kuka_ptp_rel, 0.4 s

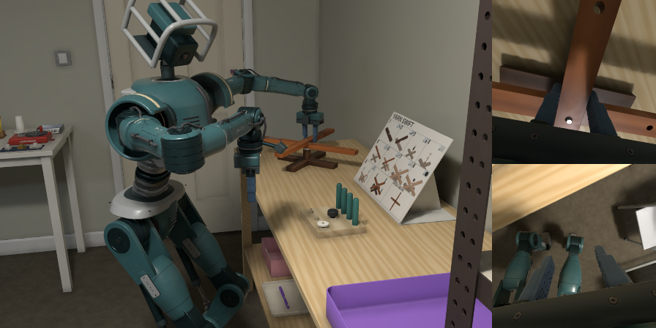R joints 93 42 -89 128 93 -90 68, 332 -121 172, 0 1 -100, 33 -95 -1, 58. L joints 44 94 -61 60 101 -75 41, 287 727 100, 2 3 -100, 97 -26 1, 35. Torso joints 367. Base. Camera 781 -1296 659, -35 89 -31, 93 36 -3

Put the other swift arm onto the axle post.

R: PTP_REL {A1 0.00, A2 0.05, A3 0.01, A4 0.02, A5 0.00, A6 0.01, A7 -0.02}
L: PTP_REL {A1 -0.21, A2 0.48, A3 -0.25, A4 1.35, A5 0.02, A6 0.51, A7 0.93}
L: GRIP(0.3)
